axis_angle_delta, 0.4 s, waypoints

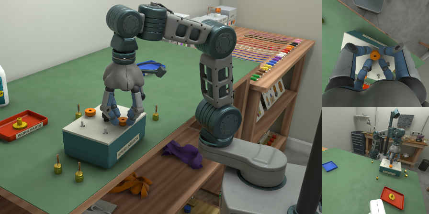R 462 192 1171, 0 0 -100, 50 87 0, 35, tips 0 -27 157, 27 0 157, 0 27 158, -27 0 157. Base. Camera 151 1064 1653, 21 -87 -44, -97 -25 5

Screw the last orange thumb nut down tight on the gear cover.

position: 0.1 -0.1 0.0; rotation: 0.00 0.00 1.00 52.0; gripper: 3.5; thumb: 0.0 0.0 0.0; index: -0.1 0.0 0.0; middle: 0.0 0.0 0.0; ring: 0.0 0.0 0.0
